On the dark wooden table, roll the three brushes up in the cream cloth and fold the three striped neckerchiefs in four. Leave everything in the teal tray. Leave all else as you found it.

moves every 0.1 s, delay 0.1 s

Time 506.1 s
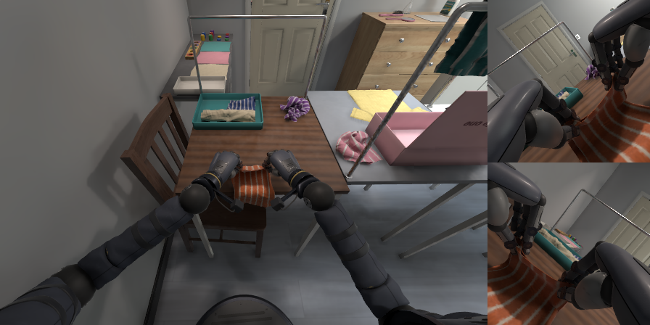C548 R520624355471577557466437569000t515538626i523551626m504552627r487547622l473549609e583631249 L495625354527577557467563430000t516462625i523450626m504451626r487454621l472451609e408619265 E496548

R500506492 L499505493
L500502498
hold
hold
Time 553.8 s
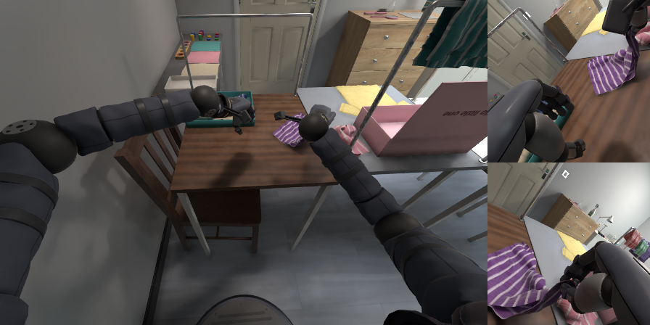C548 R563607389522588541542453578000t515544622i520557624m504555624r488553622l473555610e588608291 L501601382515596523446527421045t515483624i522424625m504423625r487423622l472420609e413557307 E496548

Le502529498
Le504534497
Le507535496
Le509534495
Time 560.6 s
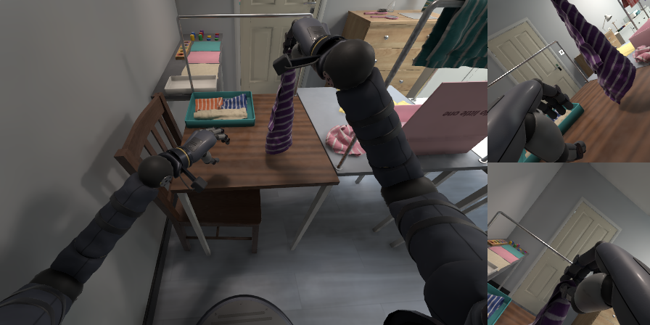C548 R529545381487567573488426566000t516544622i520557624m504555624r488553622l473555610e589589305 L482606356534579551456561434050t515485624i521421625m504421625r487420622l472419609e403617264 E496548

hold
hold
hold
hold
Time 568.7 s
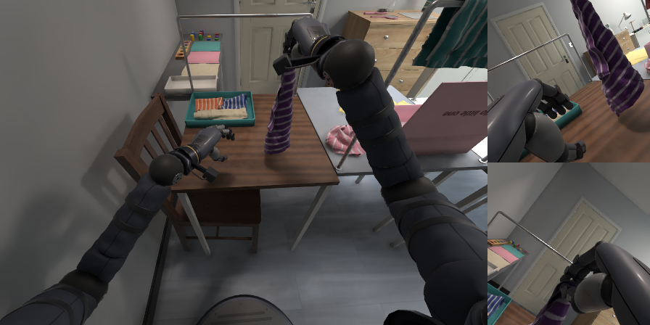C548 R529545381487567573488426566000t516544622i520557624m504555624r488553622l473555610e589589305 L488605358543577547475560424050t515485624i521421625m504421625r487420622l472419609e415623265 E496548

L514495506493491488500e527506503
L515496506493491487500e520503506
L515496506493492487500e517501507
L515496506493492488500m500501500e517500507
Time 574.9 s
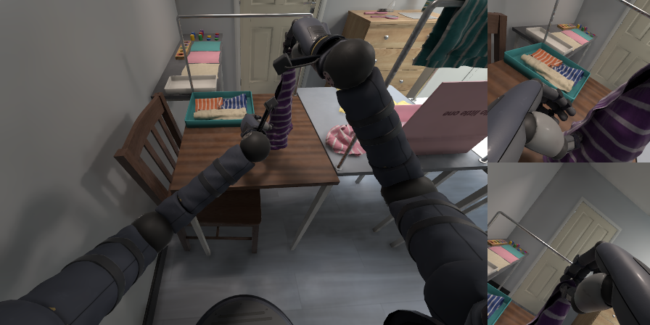C548 R529545381486567573488426566000t516544622i520557624m504555624r488553622l473555610e589589305 L518599381561548563572500431025t515472624i521433625m504432625r487434622l473433609e447609291 E496548

Ll500498500
hold
Lt500501500
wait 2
L501500499t500499500i500501500m500502500r500502500l500502500e498497502
L501500498t501497500m500501500r500506500l500506500e496495504
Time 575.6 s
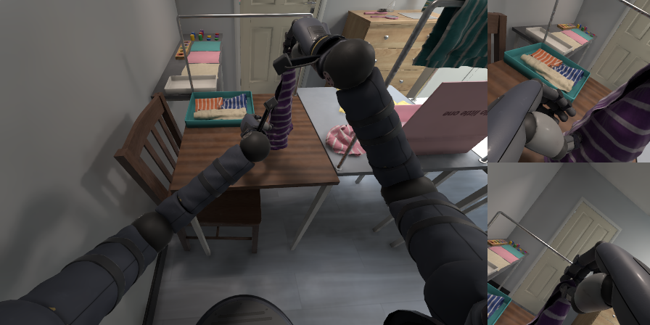C548 R529545381486567573488426566000t516544622i520557624m504555624r488553622l473555610e589589305 L518599381561548563572500431024t515473624i521434625m504434625r487433622l473431609e447609291 E496548

L501500498t501492498i500504499m500502499e495495505
L501500498t500496500i500504500m500505500r500505500l500505500e496496504
L501500498i500504500e498497503
L502500498t499500501m500504500r500504500l500504500
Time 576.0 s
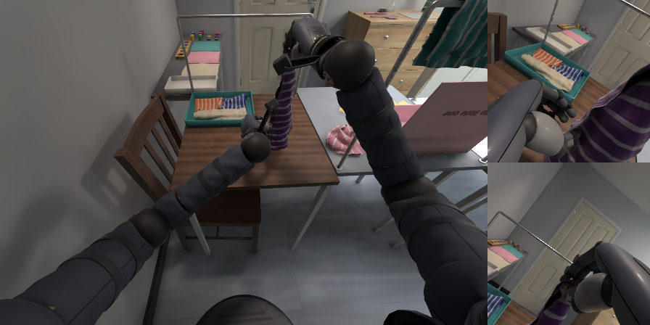C548 R529545381486567573488426566000t516544622i520557624m504555624r488553622l473555610e589589305 L519599380561548563572500431017t516468623i521436625m504436625r487439622l473436609e445607293 E496548

L501499498t500498501i500504500m500505500
L501499498t500497500i500504500m500505500r500506500l500506500
L501500498t500496500i500504500m500505500r500506500l500506500
L502500498t500495500i500504500m500505500r500506500l500506500
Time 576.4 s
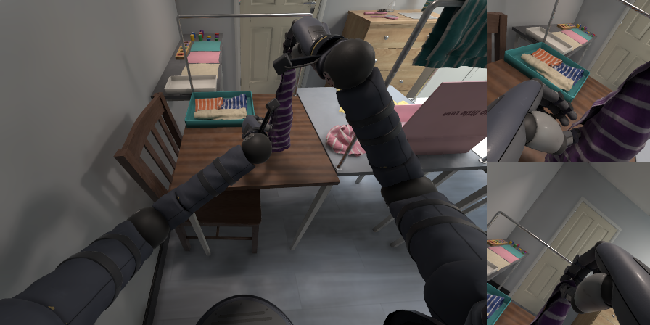C548 R529545381487567573488426566000t516544622i520557624m504555624r488553622l473555610e589589305 L519599380561548563572500431009t515466624i521441625m504443625r487443622l473441609e445607293 E496548

Li500504500m500505500r500506499l500506500
Lt500495500i500505500m500505500r500505499l500506500
Lt500495500i500505500m500505500
Lt500495500i500505500m500505500
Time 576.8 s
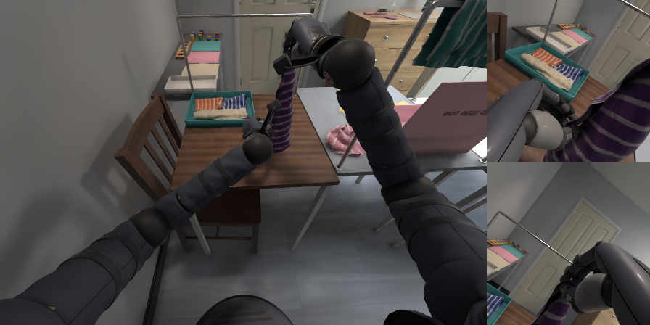C548 R529545381486567573488426566000t516544622i520557624m504555624r488553622l473555610e589589305 L520599379561548563572500431000t515461625i521446625m504449625r487451621l472449610e445607293 E496548

Lt500493500i500506499
Lt500492499i500506498
Lt500492497m500503498
Lt501484495i499510496m501505497
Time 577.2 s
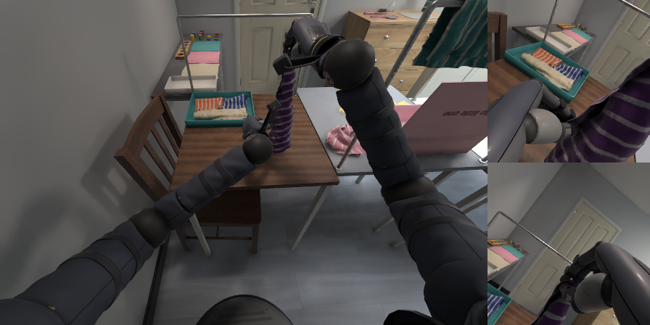C548 R529545381486567573488426566000t516544622i520557624m504555624r488553622l473555610e589589305 L520599379561548563572500431000t515460626i522448626m504451627r487453621l473451610e445607293 E496548

Lt502479492i498513495m501506496
Lt502479493m501506497
hold
hold
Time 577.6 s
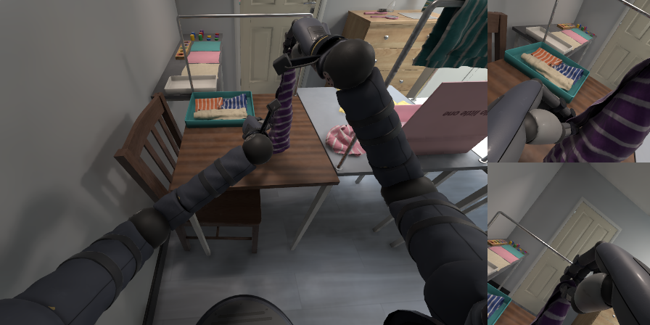C548 R529545381486567573488426566000t516544622i520557624m504555624r488553622l473555610e589589305 L520599379561548563572500431000t514459626i522448626m504451626r487453621l473451610e445607293 E496548

hold
hold
R500502498498500500500 L490497498498503504500
R500504495496499500500 L480495496497506508500
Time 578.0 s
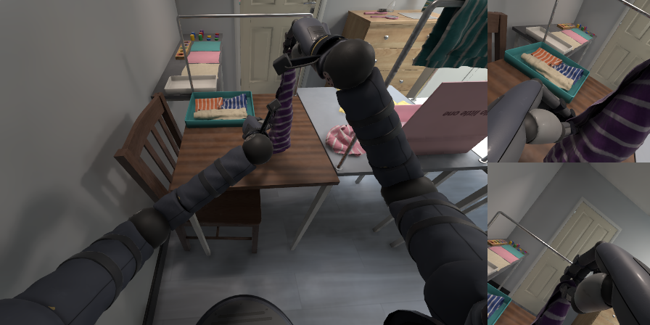C548 R529545381487567573488426566000t516544622i520557624m504555624r488553622l473555610e589589305 L520599379561548563572500431000t514459626i521448626m504451626r487453621l473451610e445607293 E496548

R500504494496499501500 L474494496496507510500
R500504495496499501500 L475494496496507510500e473490505
R500505495495498501500 L476493496496507510500e473488505
R501505495495498500500 L477494496497507510500e474488504
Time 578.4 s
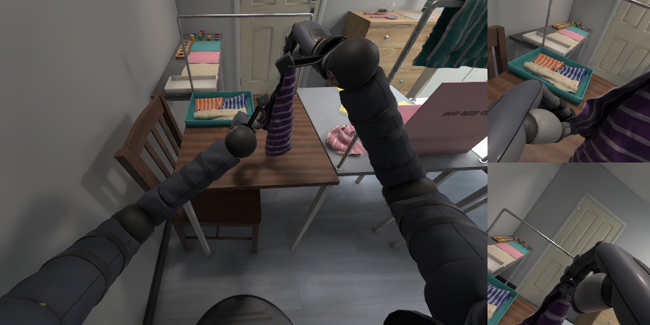C548 R529547379485571569488429570000t516544622i520557624m504555624r488553622l473555610e589589304 L511597377559559555565505424000t514459626i521448626m504451626r487453621l473451610e435604295 E496548

R501504495496499500500 L477494496497508510500
R501504495496499501500 L476493497496507510500
R500504496496499501500 L479490497498507510500
R500504496496499500500 L483487496500507509500
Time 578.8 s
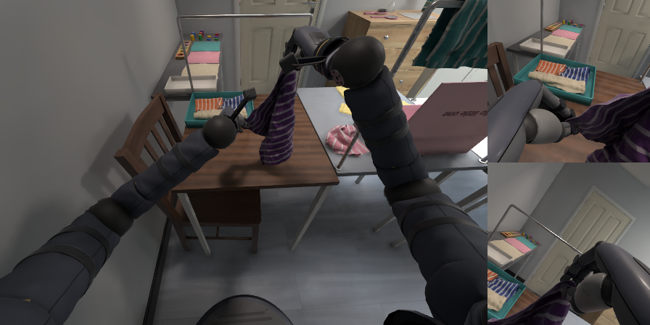C548 R529550377483575564487434574000t516544622i520557624m504555624r488553622l473555610e590589304 L500595375555570545555510417000t514459626i521448626m504451626r487453621l473451610e424599296 E496548

R501503496496498500500 L484485496501507509500
R501503496496498501500 L484485496500507509500
R500504497496499501500 L484485496500507509500
R500504496496499500500 L484485496501506508500
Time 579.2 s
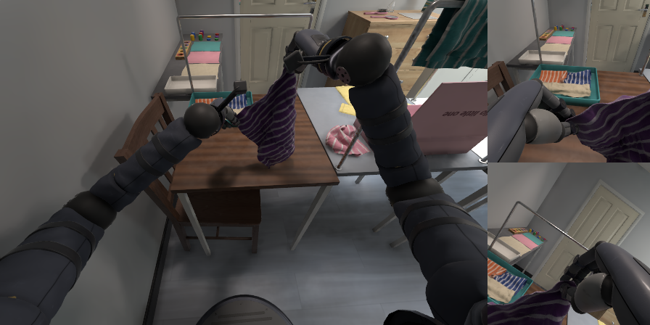C548 R529551375481578559485438577000t516544622i520557624m504555624r488553622l473555610e591588304 L493590374550577541545517413000t514459626i521448626m504451626r487453621l473451610e417594297 E496548

R500503496497499500500 L484485496501506508500
R500503496497499500500 L485485496501507509500
R501504496496499500500 L485485495501507509500e484483501
R501504496496498501500e505498499 L485485496501507509500e483483500
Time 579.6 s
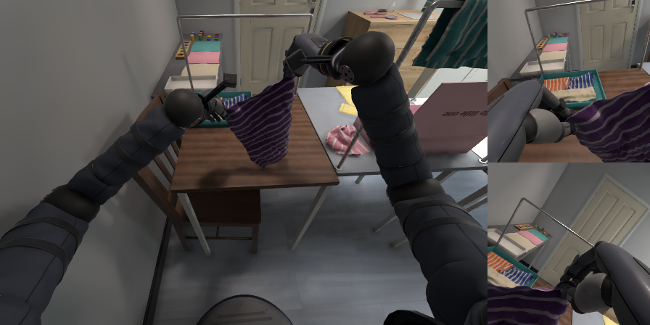C548 R529553374480581555484442580000t516544622i520557624m504555624r488553622l473555610e591588304 L486584372543582537534523409000t514459626i521448626m504451626r487453621l473451610e410588297 E496548

R500504496497498501500 L488484496502507508500e486484500
R500503496497499500500 L492481495503508508500
R501503496496499500500 L493480495504508508500
R501504496496498500500 L493480496505508508500
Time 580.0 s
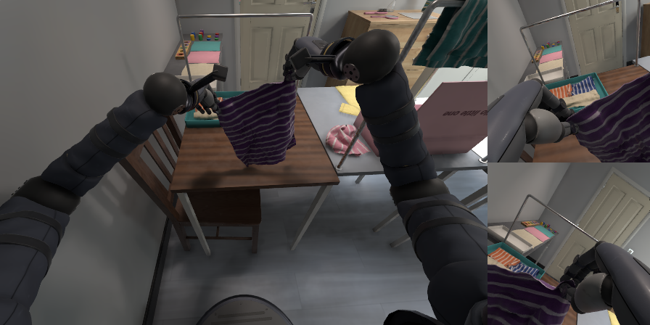C548 R529555372478584550483447583000t516544622i520557624m504555624r488553622l473555610e592587304 L480576369535587535519530406000t514458626i521448626m504451626r487453621l473451610e404581297 E496548

R501504497496498500500 L493481496504508508500
R500504496496499500500 L494481495504508508500
R500504496496499500500 L494481495504508508500
R500504496496498500500 L493481495505508508500
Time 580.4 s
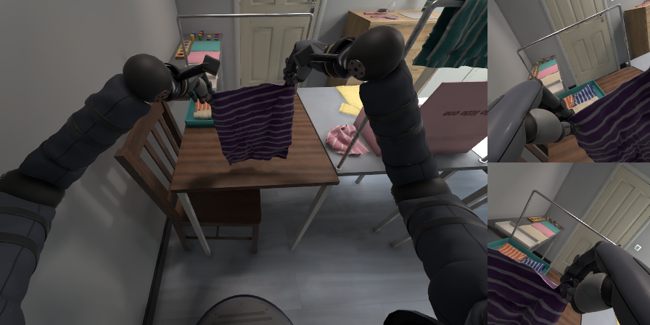C548 R529556370477586545481451585000t516544622i520557624m504555624r488553622l473555610e593587303 L477568368530588536506536407000t514458626i521448626m504451626r487453621l473451610e400575297 E496548

R501504496497498501500 L493481496505508508500
R500503496497499501500 L494482496504507507500
R500502498498499500500 L497488497502505505500
hold
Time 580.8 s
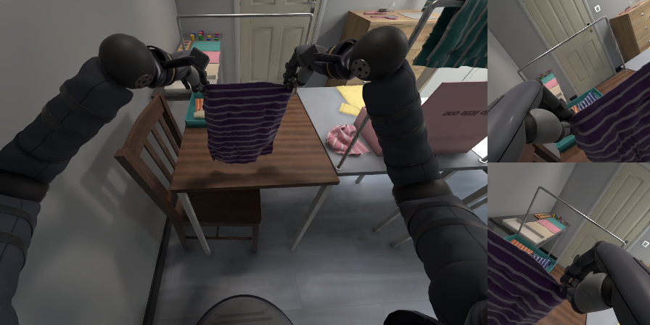C548 R529558368475589539480456587000t516544622i520557624m504554624r488553622l473555610e593587303 L474560366523589540488543410000t514458626i521449626m504451626r487453621l473451610e397570296 E496548

hold
hold
hold
L499500500
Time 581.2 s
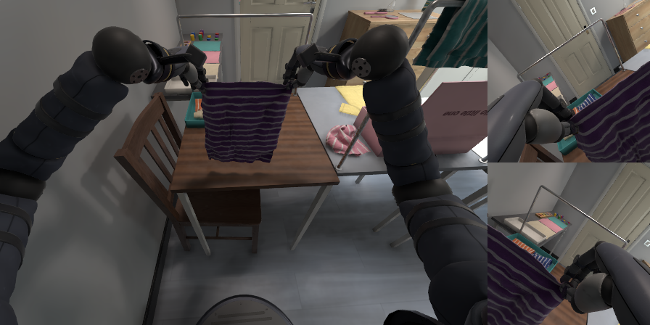C548 R529559368475589538479457588000t516544622i520557624m504554624r488553622l473555610e593587303 L474558366522589540486543411000t514458626i521449626m504451626r487453621l473451610e397569296 E496548

hold
hold
hold
hold
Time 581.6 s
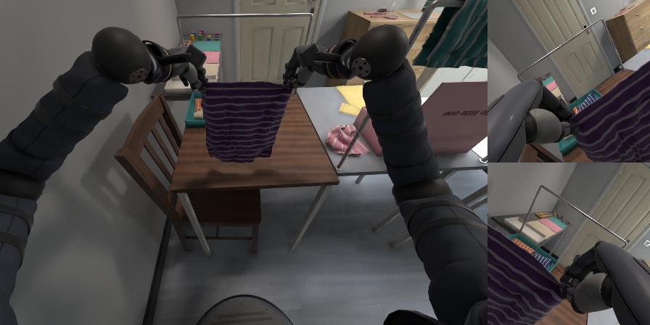C548 R529559368475589538479457588000t516544622i520557624m504554624r488553622l473555610e593587303 L474559366522589540486543411000t514458626i521449626m504451626r487453621l473451610e396569296 E496548

hold
hold
hold
hold
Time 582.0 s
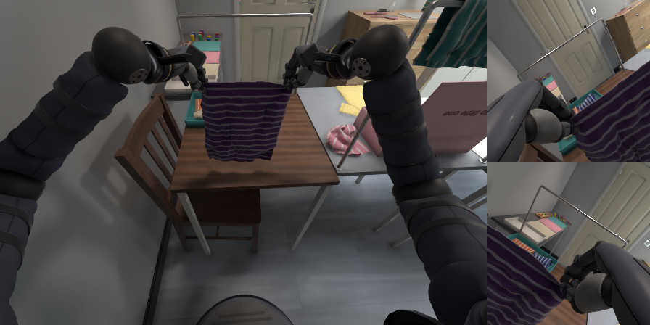C548 R529559368475589538479457588000t516544622i520557624m504554624r488553622l473555610e593587303 L474559366522589540486543411000t514458626i521449626m504451626r487453621l473451610e396569296 E496548

hold
hold
hold
hold
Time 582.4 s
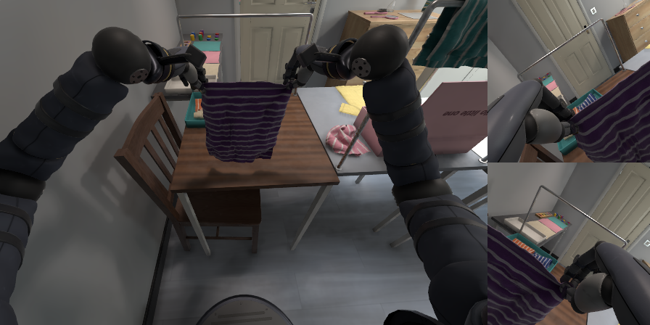C548 R529559368475589538479457588000t516544622i520557624m504554624r488553622l473555610e593587303 L474559366522589540486543411000t514458626i521449626m504451626r487453621l473451610e396569296 E496548

hold
hold
hold
hold
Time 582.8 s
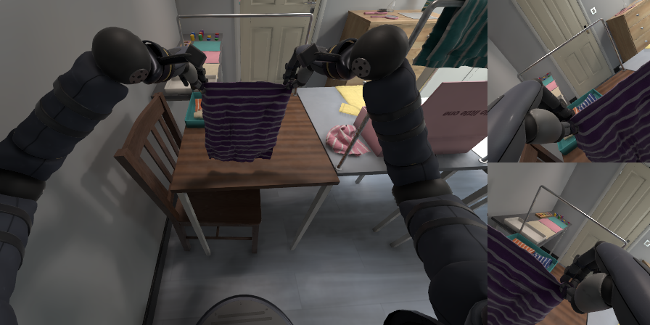C548 R529559368475589538479457588000t516544622i520557624m504554624r488553622l473555610e593587303 L474559366522589540486543411000t514458626i521449626m504451626r487453621l473451610e396569296 E496548

Le507510502
Le515521504
Le518526504
Le521526504
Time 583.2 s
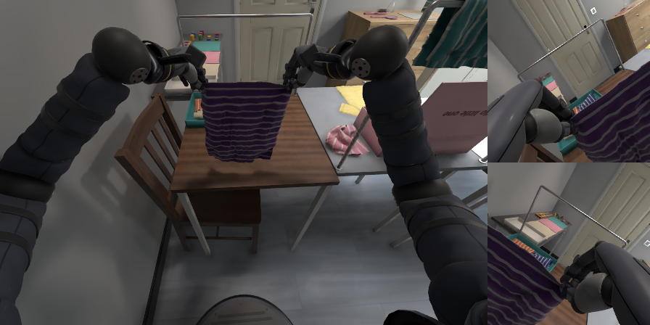C548 R529559368475589538479457587000t516544622i520557624m504554624r488553622l473555610e593587303 L474559366522589540486543411000t514458626i521449626m504451626r487453621l473451610e399574297 E496548

Le522523504
hold
hold
hold
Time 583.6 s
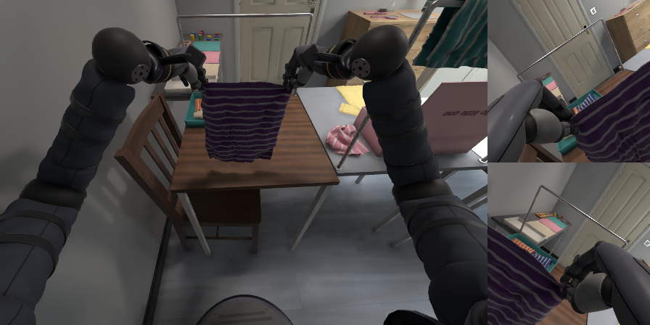C548 R529559368475589538479457588000t516544622i520557624m504554624r488553622l473555610e593587303 L474559366522589540486543411000t514458626i521449626m504451626r487453621l473451610e407582298 E496548

hold
hold
hold
hold
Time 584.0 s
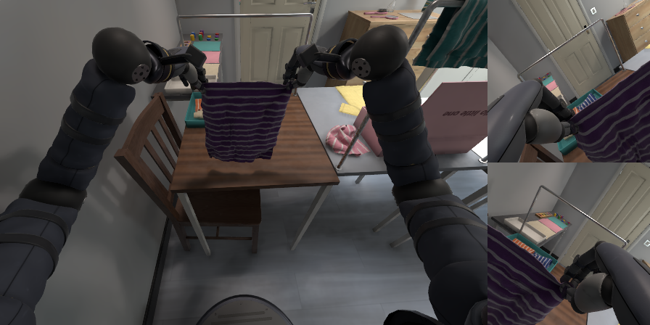C548 R529559368475589538479457588000t516544622i520557624m504554624r488553622l473555610e593587303 L474559366522589540486543411000t514458626i521449626m504451626r487453621l473451610e407582298 E496548

R503502482498500499500 L503502482498500500500
R506504464496500499500 L506504464496500501500
R508505456496500499500 L508505456496501501500
R508505457496499499500 L508505457496501501500
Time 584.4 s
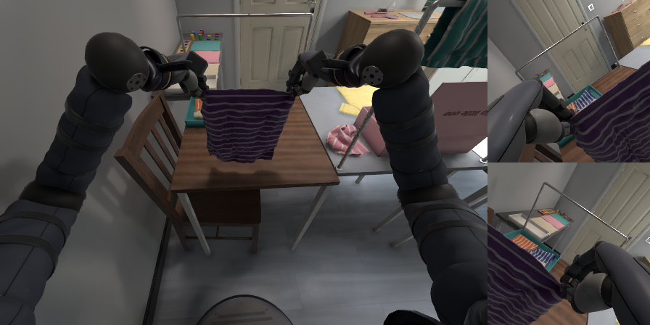C548 R531560358476590535478460589000t516544622i520557624m504554624r488553622l473555610e596588301 L475560356521591537486540410000t514458626i521449626m504451626r487453621l473451610e407583298 E496548

R505509465496499499500 L505508465496501501500
R502512472496499499500 L502512473496501501500
R501514475497500499500 L501514476
R501514477498500499500 L501514477498500501500
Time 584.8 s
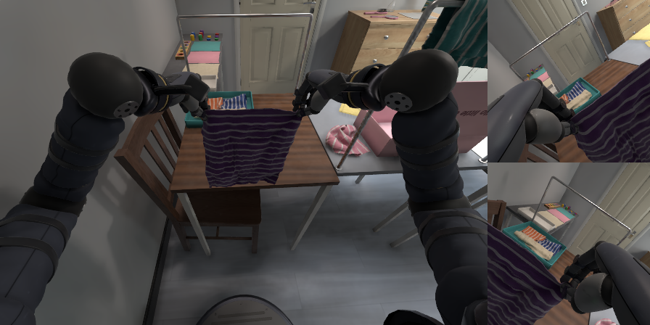C548 R533564343477592530477464591000t516544622i520557624m504554624r488553622l473555610e600590297 L477564341521592532484535408000t514458626i521449626m504451626r487453621l473451610e406585297 E496548

R501519486 L501519485
R501525495 L500525495499500500500
R500529500 L500529500
R499527501 L500528501
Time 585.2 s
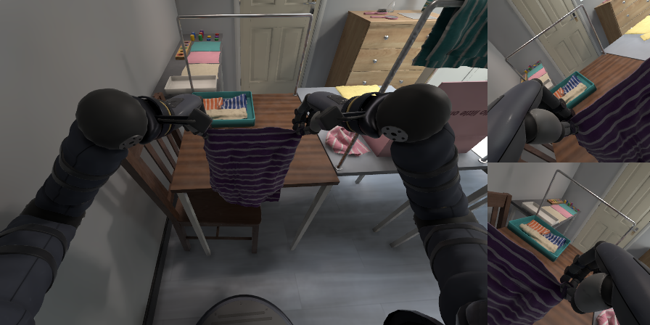C548 R533573339477593530477465591000t516544622i520557624m504554624r488553622l473555610e603595291 L477573336520593531484534407000t514458626i521449626m504451626r487453621l473451610e404590293 E496548

R500516500 L500517500
R500505499
R500501500499500500500
R500500500
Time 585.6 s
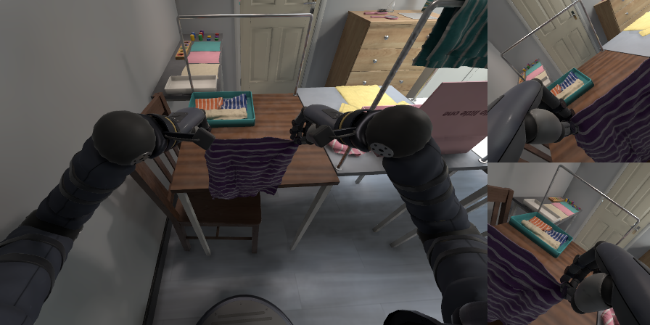C548 R533579339477593529477466591000t516544622i520557624m504554624r488553622l473555610e605599285 L477579336520593531484534407000t514458626i521449626m504451626r487453621l473451610e402595288 E496548

hold
hold
hold
hold
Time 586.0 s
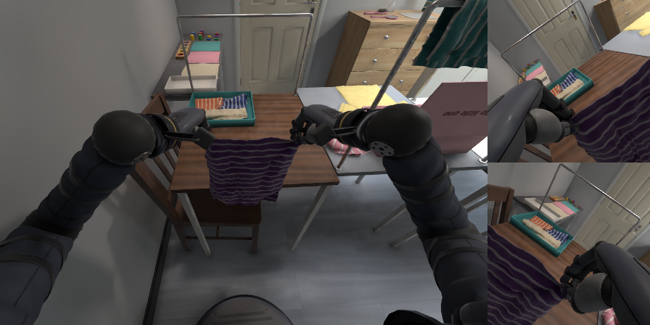C548 R533579338477593529477466591000t516544622i520557624m504554624r488553622l473555610e605599286 L477579336520593531484534407000t514458626i521449626m504451626r487453621l473451610e402595288 E496548

hold
hold
R500500500
hold
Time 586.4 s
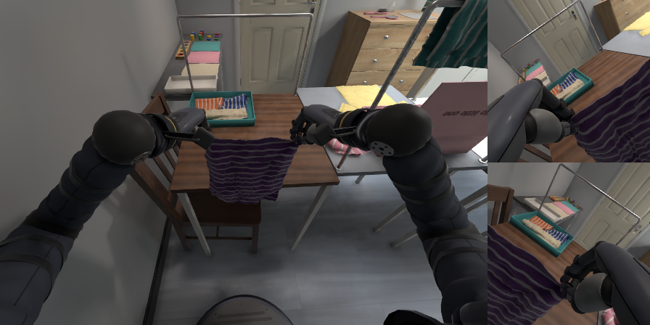C548 R533579338477593529477466591000t516544622i520557624m504554624r488553622l473555610e605599286 L477579336520593531484534407000t514458626i521449626m504451626r487453621l473451610e402595288 E496548

hold
hold
hold
hold
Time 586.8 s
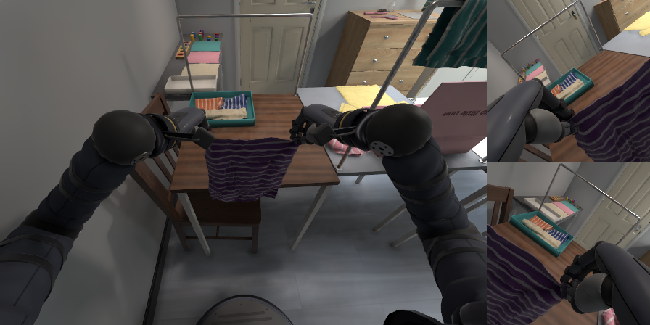C548 R533579339477593529477466591000t516544622i520557624m504554624r488553622l473555610e605599286 L477579336520593531484534407000t514458626i521449626m504451626r487453621l473451610e403595288 E496548

hold
hold
hold
hold
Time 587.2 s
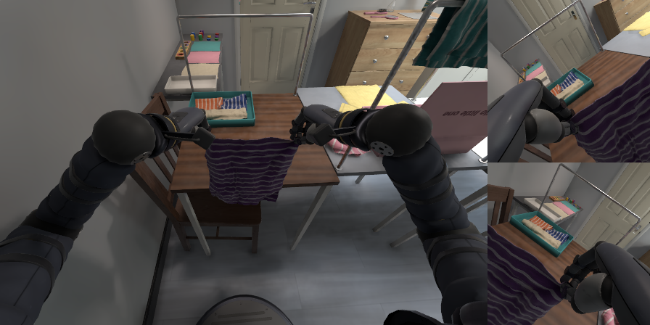C548 R533579339477593529477466591000t516544622i520557624m504554624r488553622l473555610e605599286 L477579336520593531484534407000t514458626i521449626m504451626r487453621l473451610e403595288 E496548

hold
hold
hold
hold
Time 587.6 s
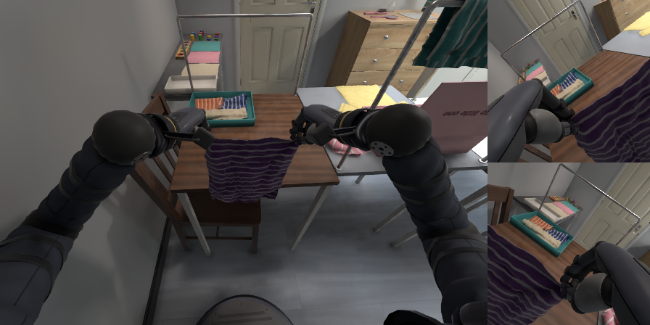C548 R533579339477593529477466591000t516544622i520557624m504554624r488553622l473555610e605599286 L477579336520593531484534407000t514458626i521449626m504451626r487453621l473451610e402595288 E496548

R500504509501500500500 L499505509501500500500
R499509518502500500500 L499509518
R499511522502500500500 L498511522502500499500
R499511522503501501500 L499510522503500499500
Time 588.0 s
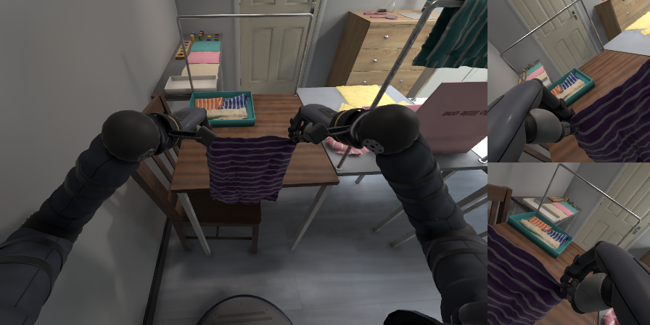C548 R533582344477593530477465591000t516544622i520557624m504554624r488553622l473555610e605600285 L477582341520593532484535408000t514458626i521449626m504451626r487453621l473451610e402596288 E496548

R499509523 L499509523
R500507523502500501500 L499507523502499500500
R500506524503500501500 L499506524503499499500
R499507525503500501500 L499507524503500499500
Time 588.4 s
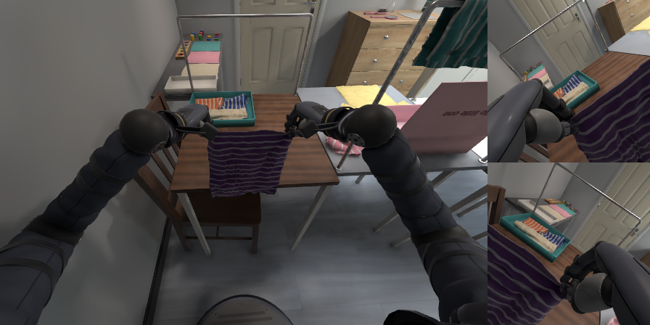C548 R533585354476591533478462590000t516544622i520557624m504554624r488553622l473555610e603603284 L477585352521591535485538409000t514458626i521449626m504451626r487453621l473451610e402598286 E496548

R499506525503501501500 L498507524503500499500
R499506524 L498507524
R499509523502500500500 L499509524502499500500
R500512523502500500500 L499512523
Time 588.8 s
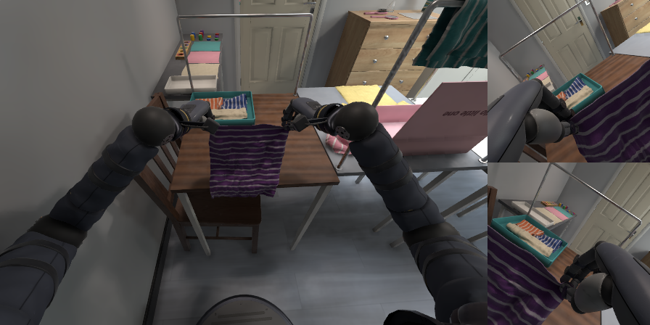C548 R532588365475590536479459589000t516544622i520557624m504554624r488553622l473555610e600604286 L476589362522590538486541410000t514458626i521449626m504451626r487453621l473451610e404599286 E496548

R500514523 L499513523502500499500
R499514522501500501500 L499513522
R499513522502500501500 L498514522
R499513522 L499514522501500500500
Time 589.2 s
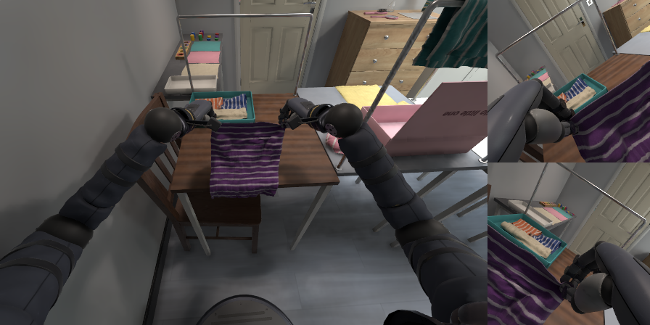C548 R532594375475589538479457588000t516544622i520557624m504554624r488553622l473555610e597605287 L476594372522589539486543411000t514458626i521449626m504451626r487453621l473451610e406600287 E496548

R499513523501501500500 L499513523502500500500
R499514523502501500500 L499513522e505499503
R499516521 L499516521502499500500e505500502
R500518518 L499518519
